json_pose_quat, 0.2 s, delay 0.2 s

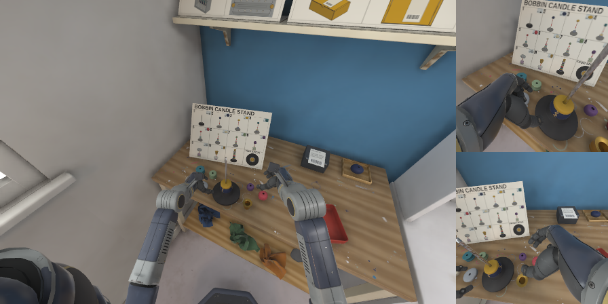R 496 -90 194, 34 54 -77, 85 -52 0, 50, tips 15 14 124, 24 79 126, 7 79 125, -10 40 66, -21 39 59. L 529 135 87, 31 -56 -76, -88 -48 0, 40, tips 15 -9 124, 15 -85 126, 6 -43 74, -10 -40 66, -21 -39 60. Base. Camera 114 8 706, 71 7 -70, 10 -100 0
{"right": {"position": [0.496, -0.090, 0.194], "rotation": [0.166, -0.821, -0.458, -0.297], "gripper": 0.050, "thumb": [0.015, 0.014, 0.124], "index": [0.024, 0.079, 0.126], "middle": [0.007, 0.079, 0.125], "ring": [-0.010, 0.040, 0.066], "little": [-0.021, 0.039, 0.059]}, "left": {"position": [0.529, 0.135, 0.087], "rotation": [0.174, 0.809, -0.478, 0.296], "gripper": 0.040, "thumb": [0.015, -0.009, 0.124], "index": [0.015, -0.085, 0.126], "middle": [0.006, -0.043, 0.074], "ring": [-0.010, -0.040, 0.066], "little": [-0.021, -0.039, 0.060]}, "base": [0.000, 0.000, 0.000]}

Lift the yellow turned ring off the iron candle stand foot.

{"right": {"position": [0.497, -0.090, 0.193], "rotation": [0.167, -0.821, -0.459, -0.297], "ring": [-0.010, 0.040, 0.065]}, "left": {"position": [0.525, 0.104, 0.087], "rotation": [0.176, 0.808, -0.479, 0.294], "middle": [0.006, -0.043, 0.073], "ring": [-0.010, -0.040, 0.065], "little": [-0.021, -0.039, 0.059]}}
